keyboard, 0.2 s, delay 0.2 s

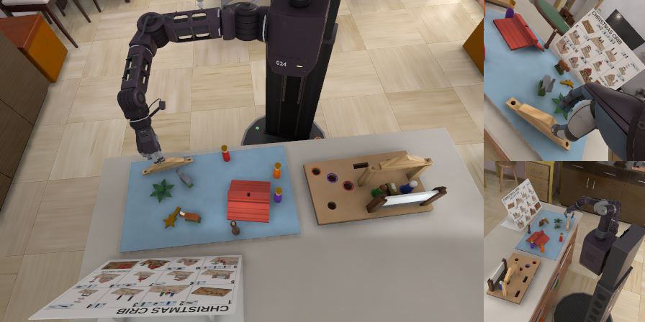R -335 758 454, 0 100 0, 26 0 -97, 29, tips 13 18 104, 20 60 105, 5 60 105, -8 34 56, -18 32 50. Base. Camera 1597, -6 87 48, 100 7 0

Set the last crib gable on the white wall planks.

> f1
